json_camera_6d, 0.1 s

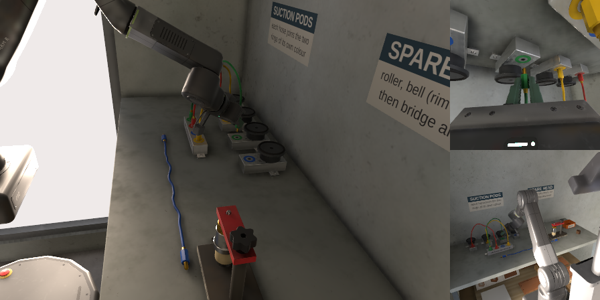R 36 -85 947, 43 29 86, -78 -36 51, 14. Base. Camera 483, 6 -86 -50
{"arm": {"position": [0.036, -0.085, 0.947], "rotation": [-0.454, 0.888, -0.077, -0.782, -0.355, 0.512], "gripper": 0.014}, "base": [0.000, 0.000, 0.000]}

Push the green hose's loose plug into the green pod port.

{"arm": {"position": [0.035, -0.079, 0.950], "rotation": [-0.453, 0.888, -0.078, -0.782, -0.355, 0.512], "gripper": 0.000}, "base": [0.000, 0.000, 0.000]}
